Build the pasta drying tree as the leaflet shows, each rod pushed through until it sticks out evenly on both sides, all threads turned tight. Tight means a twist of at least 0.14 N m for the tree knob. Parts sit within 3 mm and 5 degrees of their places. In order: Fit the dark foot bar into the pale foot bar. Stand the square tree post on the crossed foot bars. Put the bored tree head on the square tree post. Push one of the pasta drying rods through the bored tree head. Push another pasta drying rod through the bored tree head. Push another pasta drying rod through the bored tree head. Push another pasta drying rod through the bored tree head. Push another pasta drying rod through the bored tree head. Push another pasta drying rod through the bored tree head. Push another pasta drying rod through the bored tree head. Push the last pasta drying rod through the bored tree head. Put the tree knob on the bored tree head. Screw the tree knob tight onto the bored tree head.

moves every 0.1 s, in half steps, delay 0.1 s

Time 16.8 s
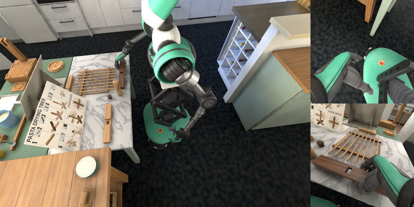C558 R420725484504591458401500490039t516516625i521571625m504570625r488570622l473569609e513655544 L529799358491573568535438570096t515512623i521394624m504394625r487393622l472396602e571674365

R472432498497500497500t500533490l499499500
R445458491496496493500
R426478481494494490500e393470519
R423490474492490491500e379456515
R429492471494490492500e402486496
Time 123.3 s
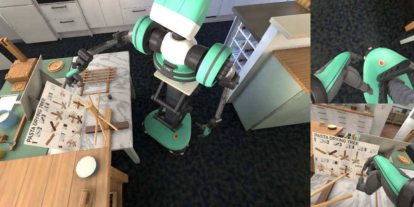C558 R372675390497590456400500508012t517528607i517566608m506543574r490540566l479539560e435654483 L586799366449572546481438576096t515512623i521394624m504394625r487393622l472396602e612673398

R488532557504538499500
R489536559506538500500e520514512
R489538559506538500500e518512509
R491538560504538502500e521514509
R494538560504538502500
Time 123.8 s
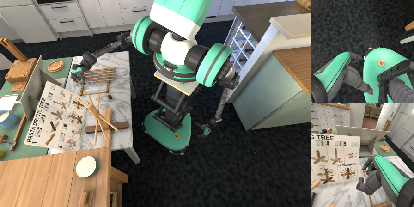C558 R368684406483591463409500541012t517528607i517566608m506543574r490540566l479539560e441658486 L586799366449572546481438576096t515512623i521394624m504394625r487393622l472396602e612674398

R499538561505538503500
R503540563504538505500
R506542566505538506500
R507544567505538506500e528512508
R509544566505536506500
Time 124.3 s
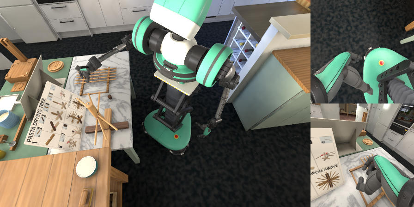C558 R368694423469591475428494569012t517528607i517566608m506543574r490540566l479539560e448663488 L586799366449572546481438576096t515512623i521394624m504394625r487393622l472396602e612673398

R510546565506536508500
R514548566506538508500
R519550565508538509500e527516504
R523554564509536511500e527514504
R526556565509534511500e530516501
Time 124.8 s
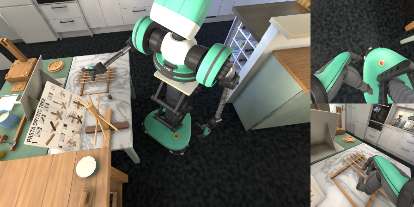C558 R372706441456590492454486588012t517528607i517566608m506543574r490540566l479539560e456667489 L586799366449573546481438576096t515512623i521394624m504394625r487393622l472396602e612673398

R527558563509534511500e531518497
R526558562509534511500e528520492
R521556553508530512500e521518490
R514552541505524509500
R504542526504516505500
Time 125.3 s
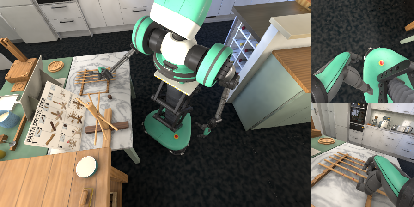C558 R378721457448585512483476595012t517528607i517566608m506543574r490540566l479539560e463672488 L586799366449572546481438576096t515512623i521394624m504394625r487393622l472396602e612673398

R498530513
R497518503
R498508501
hold
hold
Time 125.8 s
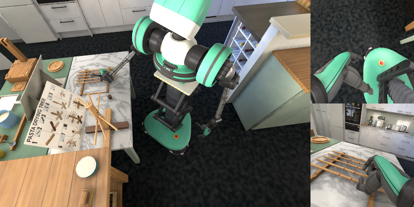C558 R378727460448584516488474596012t517528607i517566608m506543574r490540566l479539560e464674485 L586799366449572546481438576096t515512623i521394624m504394625r487393622l472396602e612673398

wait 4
R499498498
hold
hold
hold
R492522496
R483542496501502502500
R482548494
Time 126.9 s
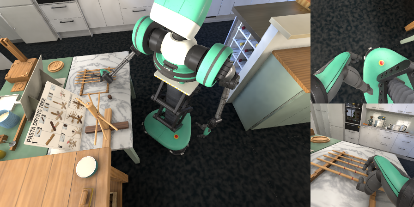C558 R377729459448584516488474596012t517528607i517566608m506543574r490540566l479539560e464675485 L586799366449572546481438576096t515512623i521394624m504394625r487393622l472396602e612673398

R486538496
R490526498e491502492
R494514500
hold
R500500500
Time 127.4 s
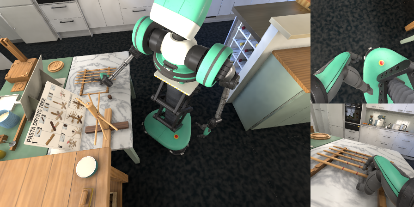C558 R374737459448583517489474596012t517528607i517566608m506543574r490540566l479539560e461677480 L586799366449572546481438576096t515512623i521394624m504394625r487393622l472396602e612673398

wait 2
Rt500505500i500495500
hold
R500500500i501495500
Ri501494500
hold
Rt500501500i500494500
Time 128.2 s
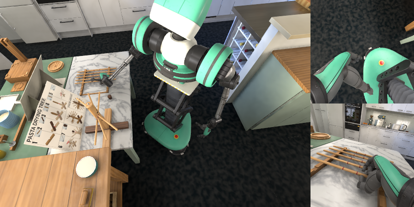C558 R374737459448584517489474596004t517533607i518561608m506543574r490540566l479539560e461677480 L586799366449572546481438576096t515512623i521394624m504394625r487393622l472396602e612673398

Rt500502500i500494500
Rt501503500i501494500
Rt501504500i501495499
Rt500500499i500498498
Rt500501498i500497497m500500498r500501498l500500498
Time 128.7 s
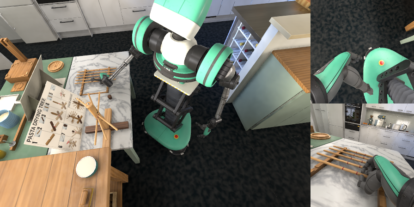C558 R374737459448584517489474596000t518534607i519554609m506543574r490540566l479539560e461677480 L586799366449572546481438576096t515512623i521394624m504394625r487393622l472396602e612673398

Rm500500497r500500497
Rt501503498i501496498m500500497l500500497
Rt500503499m500500497r500500497
hold
Rm500500498r500501498l500501498
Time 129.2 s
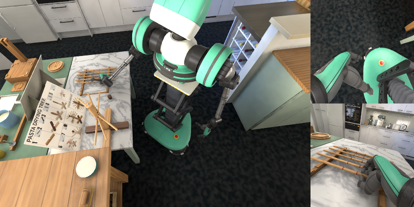C558 R374737459448584517489474596000t518534607i519554609m506544571r490540563l479539557e461677480 L586799366449572546481438576096t515512623i521394624m504394625r487393622l472396602e612673398

hold
R504490502
R513470502
R519456507496502498500
R526454515492504499500
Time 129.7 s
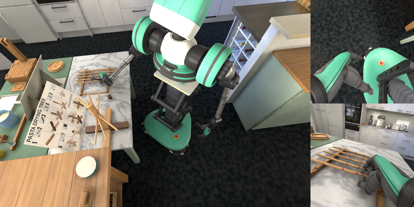C558 R375734459448584517489474596000t517534607i519554609m506544569r490541561l478540555e462676481 L586799366449573546481438576096t515512623i521394624m504394625r487393622l472396602e612673398

R536460527486508499500
R548468541479514497500e551482538
R555474550473520496500e564482538
R558474556472522498500e574484532
R560476559473524499500e582486525
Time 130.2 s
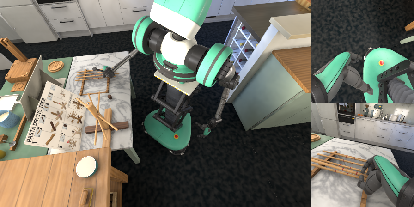C558 R385725466450586508497489599000t517534607i519554609m506544569r490541561l478540555e473672490 L586799366449573546481438576096t515512623i521394624m504394625r487393622l472396602e612673398

R563476562476526502500e586486519
R566476562478528505500e599496500
R569476562480530507500e607502481
R570474564481532508500e604496477
R574474566485532513500e598480483
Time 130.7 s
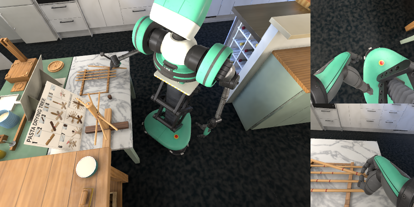C558 R402718481449586501521512597000t517534607i519554609m506544569r490541561l478540555e498670492 L586799366449573546481438576096t515512623i521394624m504394625r487393622l472396602e612673398

R574476566489532515500e591472483
R570478561493530514500e579458494
R557480552496524511500e556446510
R541486536498518510500e534444521
R524492522500512506500e518462519
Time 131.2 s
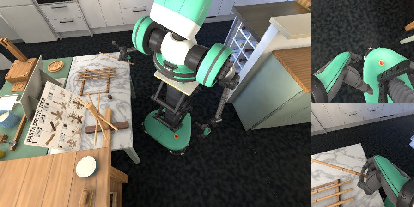C558 R420712497440580507543525587000t517534607i519554609m506544569r490541561l478540555e519661490 L586799366449572546481438576096t515512623i521394624m504394625r487393622l472396602e612673398

R509496508e508484509
Re500498503
hold
hold
R500498500e496490508 L500496500
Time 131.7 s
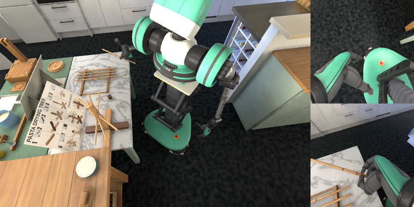C558 R423711500438578510547526584000t517534607i519554609m506544569r490541561l478540555e522656492 L586799366449572546481438576096t515512623i521394624m504394625r487393622l472396602e612673398

R500488500e496476514 L499486498e501488502
R500474500498500501500e498466513 L499472498e500476503
R499458498e501464504 L499460498e501462504
R500448500e506470495 L500450500e505452506
R500446500e505470493 L500446500e506450508
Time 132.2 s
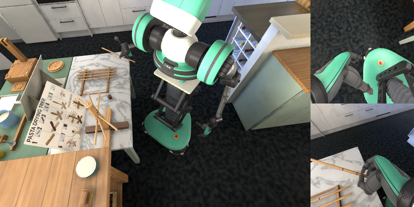C558 R423705500438578510547527584000t517534607i519554609m506544569r490541561l478540555e521650494 L586794365449572546481438577096t515512623i521394624m504394625r487393622l472396602e613669399

R500448500e503466497 L500448500e505452506
R500454500e500460503 L500454500e503456503
R500458500e500460503 L501458502e501458502
R500460500e500460503 L501458502e501458502
R500458500e500460503 L500458500e500458500
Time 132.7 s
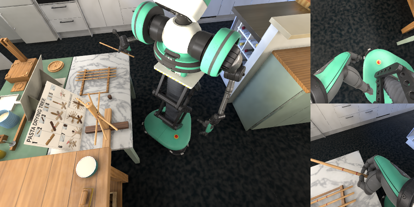C558 R423692500438578510547527584000t517534607i519554609m506544569r490541561l478540555e522641494 L586781365449573546481438577096t515512623i521394624m504394625r487393622l472396602e614657400

R500456500e500458503 L500458500e500458500
R500458500e498458501 L500458500e500458500
R500456500e498458501 L501456502e501456502
R500458500i500497499m500500499e498460501 L501458502e500456500
R500464500e498460501 L500464500e497462497
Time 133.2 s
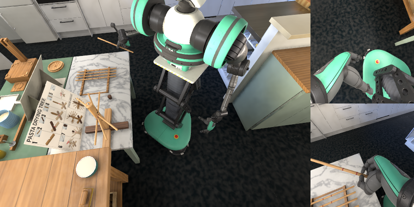C558 R423681500438578510547527584000t517534607i519554609m506544569r490541561l478540555e522631494 L586770366449572546481438576096t515512623i521394624m504394625r487393622l472396602e614645401

R500478500e497468500 L500478500e494474492
L500490500e495488494
hold
hold
hold
